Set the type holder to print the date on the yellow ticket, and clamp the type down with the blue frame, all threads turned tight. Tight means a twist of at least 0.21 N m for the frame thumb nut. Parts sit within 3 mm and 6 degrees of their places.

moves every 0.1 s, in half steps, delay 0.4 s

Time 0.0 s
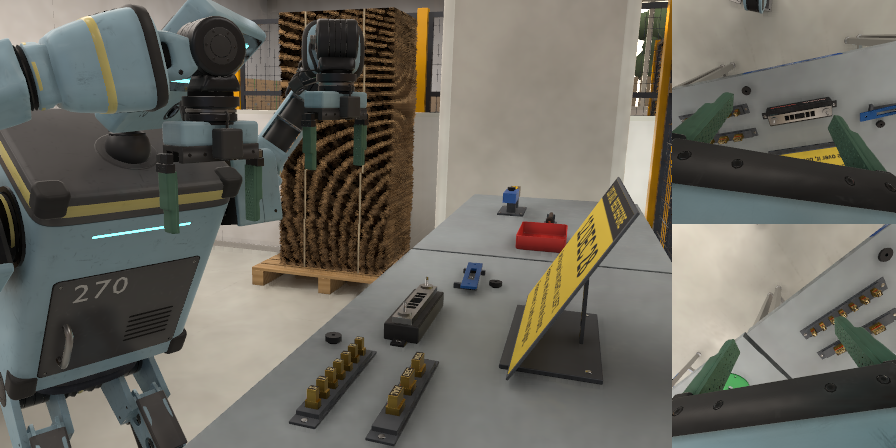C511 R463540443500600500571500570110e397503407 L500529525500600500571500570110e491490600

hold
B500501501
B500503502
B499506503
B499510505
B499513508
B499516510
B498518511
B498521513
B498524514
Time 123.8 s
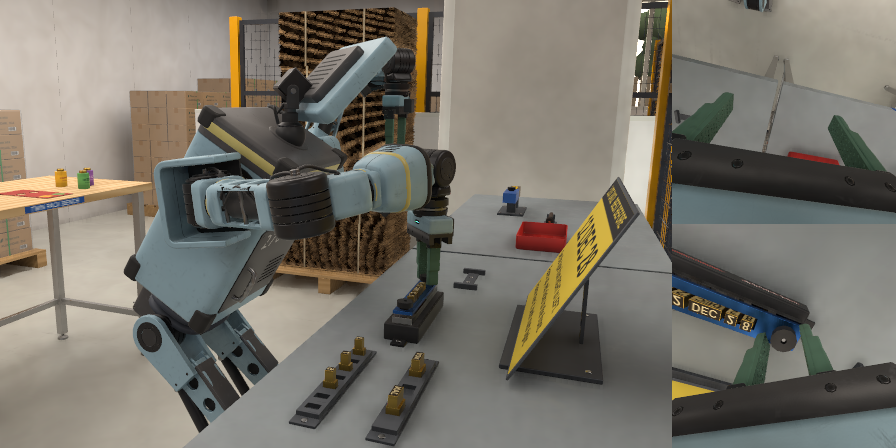C511 R545585536500600500473500596036e487539485 L540529664500600500534500594110e499490727

hold
R500500500500508500500
R500500500500548500500
R500500500500588500500
R500500500500606500500e500486500
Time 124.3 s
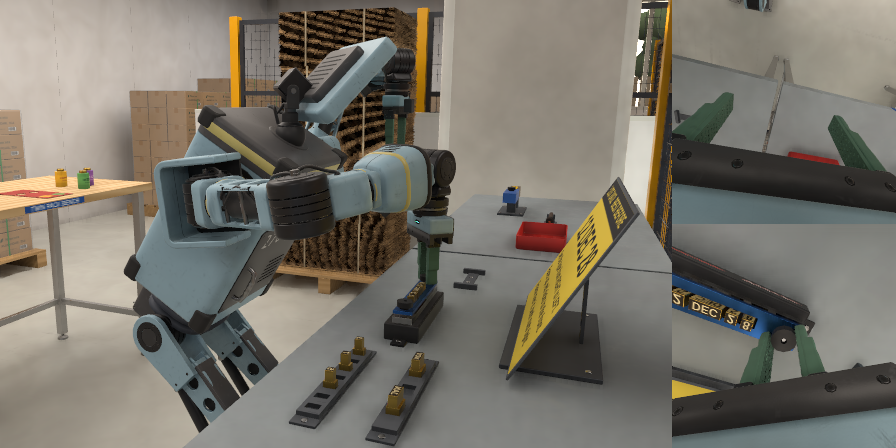C511 R545585536500600500473500596026e487539485 L540529664500600500534500594110e499490727

R500500500500610500500
R500500500502612499500
R500500500501612498500
R501500502499610498500
R501500502501610498500e499486502
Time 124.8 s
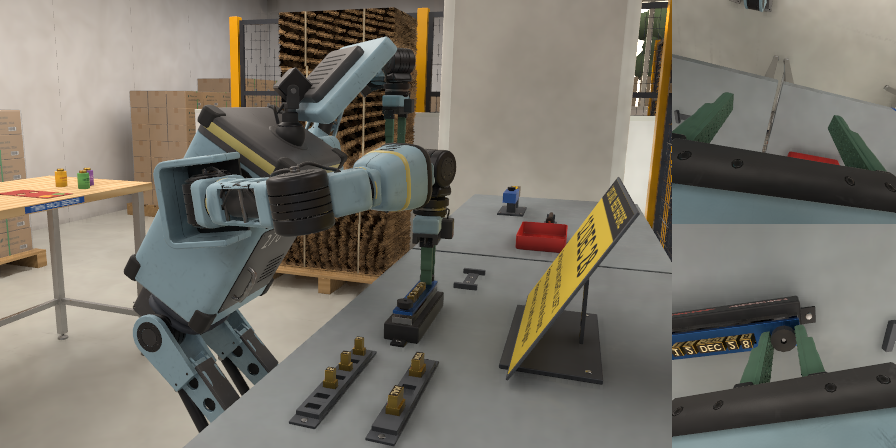C511 R545585536500600500537500593026e487538485 L540529664500600500534500594110e499490727

R501500502501610498500
R501500502501610498500
R501500502501610498500
R501500502501612498500e498490501
R501500502501610498500
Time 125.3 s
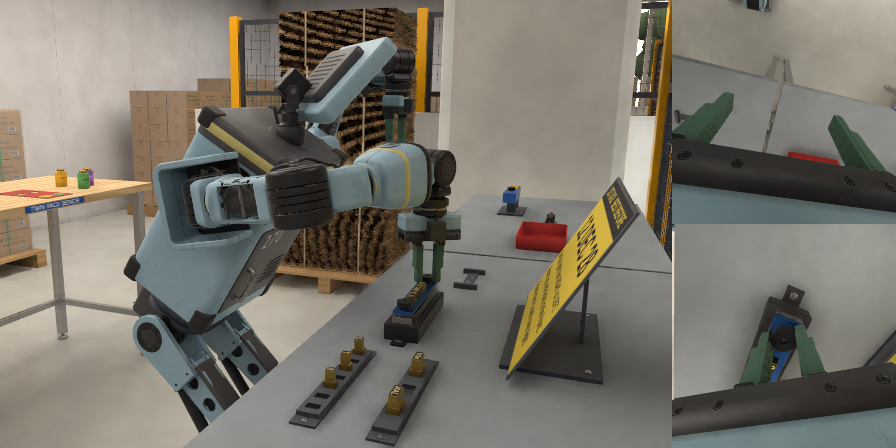C511 R545585536500600500599500514026e487536486 L540529664500600500534500594110e499490727

R502500501499610498500
R502500501499610498500e501488504
R502500501499612498500
R502500501499612498500
R502500501499610498500
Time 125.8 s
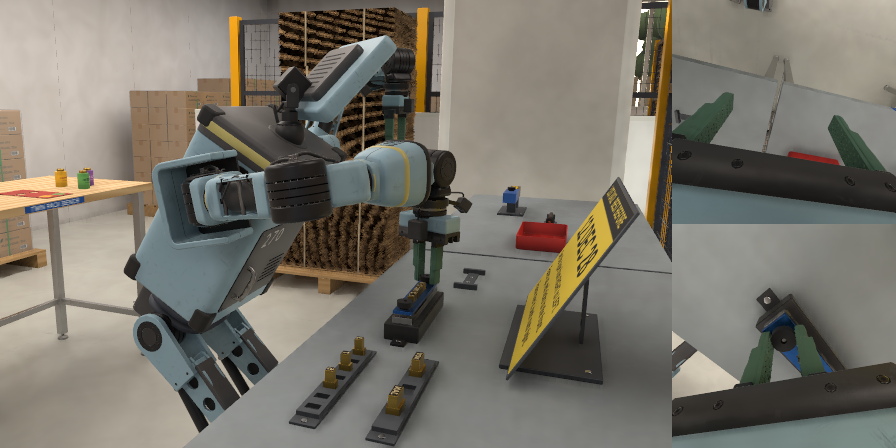C511 R545585536499600500562500421026e487534486 L540529664500600500534500594110e499489727

R502500499499610498500e496486501
R502500499499610498500
R502500499499610498500
R502500499499610498500e496486501
R502500499499612498500
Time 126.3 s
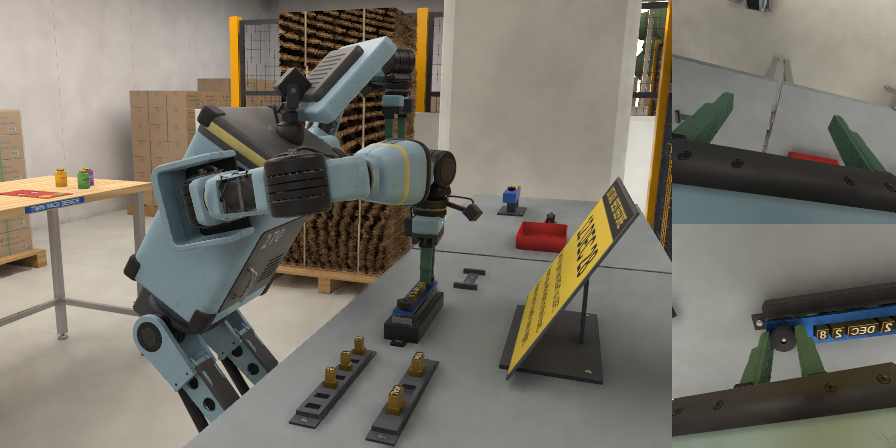C511 R545585536499600500463500407026e486532486 L540529664500600500534500594110e499490727

R502500499499606498500
R502500499500576500500
R502500499500542500500
R500500500500520500500
hold
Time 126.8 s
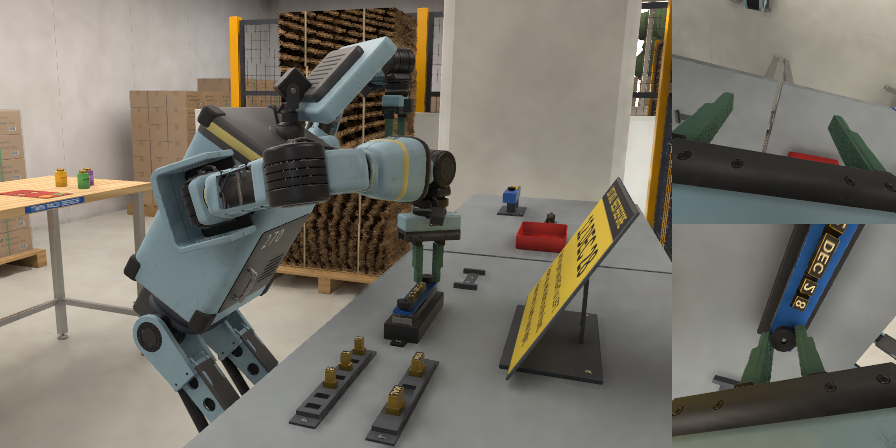C511 R545585536500600500401500484026e486528487 L540529664500600500534500594110e499490727

hold
R500500500500502500510
hold
hold
hold
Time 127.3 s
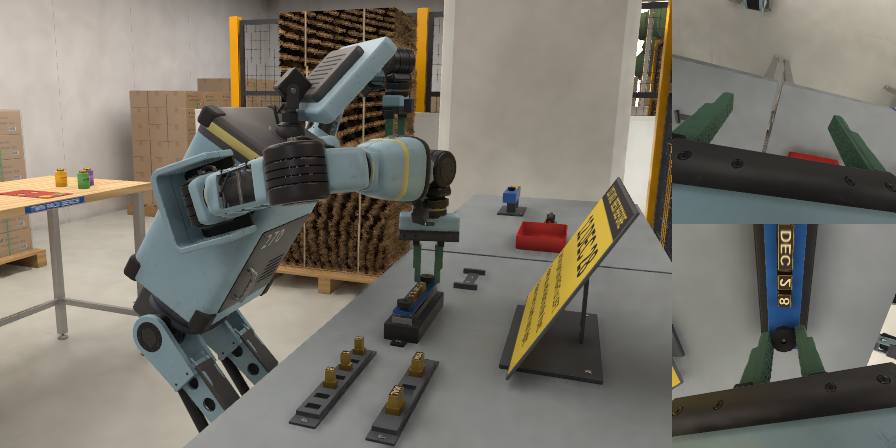C511 R545585536500600500401500512026e486527487 L540529664500600500534500594110e499490727

R500498500
R500484500
R500466500e495478503
R500438500
R500416500500500500534
R500406500
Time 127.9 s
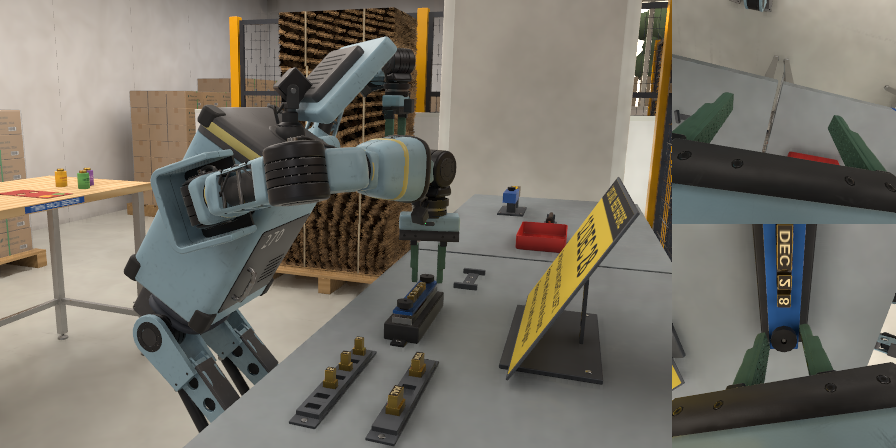C511 R545585536500600500401500513036e486527487 L540529664500600500534500594110e499490727

R500408500
R500430500
R500456500
R500480500
hold
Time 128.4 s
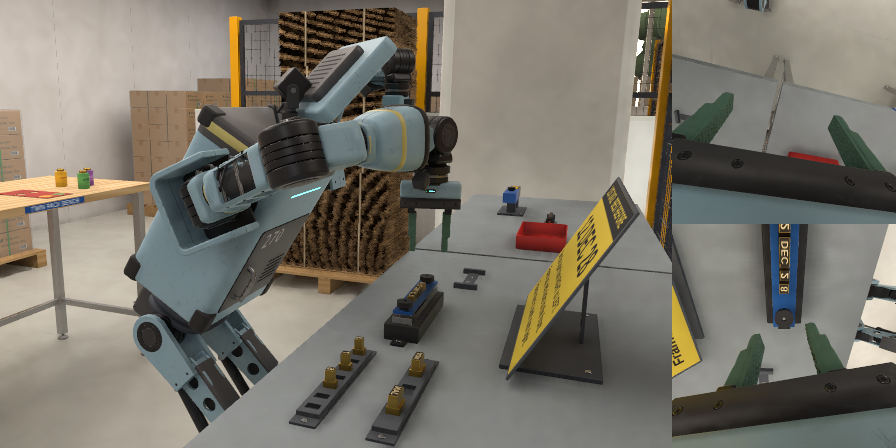C511 R545567536500600500401500513056e484519489 L540529664500600500534500594110e499490727

R500500500
hold
hold
hold
hold
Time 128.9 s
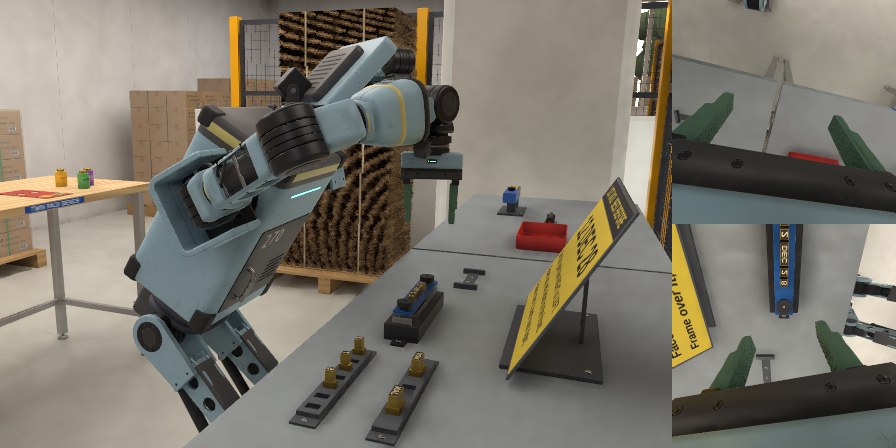C511 R545556536500600500401500513070e484515491 L540529664500600500534500594110e499490727

hold
hold
hold
hold
hold
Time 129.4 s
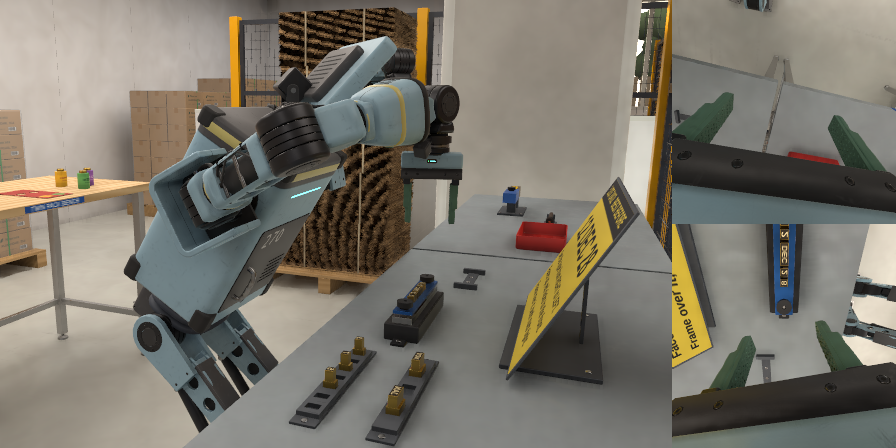C511 R545556536500600500401500513070e484515491 L540529664500600500534500594110e499490727

hold
